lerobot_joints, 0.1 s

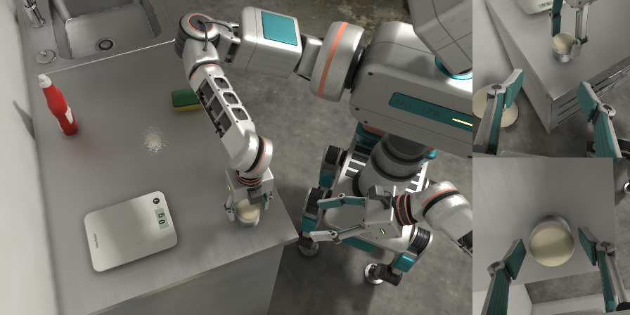R joints -47 121 59 117 -105 100 157, 484 -343 54, 1 0 -100, -70 72 -1, 80. L joints 75 10 -57 113 -139 86 -22, 478 -159 141, 18 -78 -60, -98 -10 -16, 80. Torso joints 231. Camera 923 -170 1049, -48 -23 -85, -41 91 -1
{"right_j1.pos": -47.3, "right_j2.pos": 121.1, "right_j3.pos": 59.0, "right_j4.pos": 116.6, "right_j5.pos": -104.6, "right_j6.pos": 100.1, "right_j7.pos": 156.7, "right_grip.pos": 55, "left_j1.pos": 75.0, "left_j2.pos": 10.4, "left_j3.pos": -57.3, "left_j4.pos": 113.2, "left_j5.pos": -139.2, "left_j6.pos": 85.9, "left_j7.pos": -22.1, "left_grip.pos": 56, "t1.pos": 231.4}

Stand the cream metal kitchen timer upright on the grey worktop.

{"right_j1.pos": -44.5, "right_j2.pos": 121.6, "right_j3.pos": 59.3, "right_j4.pos": 115.6, "right_j5.pos": -103.3, "right_j6.pos": 102.9, "right_j7.pos": 154.7, "right_grip.pos": 55, "left_j1.pos": 74.9, "left_j2.pos": 10.5, "left_j3.pos": -57.3, "left_j4.pos": 113.2, "left_j5.pos": -139.2, "left_j6.pos": 85.9, "left_j7.pos": -22.0, "left_grip.pos": 56, "t1.pos": 231.5}
